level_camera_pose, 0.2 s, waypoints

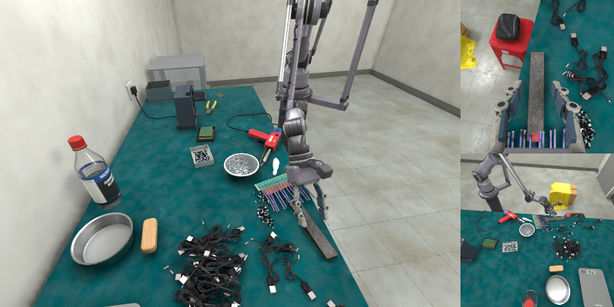R 197 480 345, 18 81 -56, -95 0 -30, 52. Camera 1282, -3 61 80, 100 4 0
R549620336518581444405500470052

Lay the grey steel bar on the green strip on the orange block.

R550626336517581444404500470052
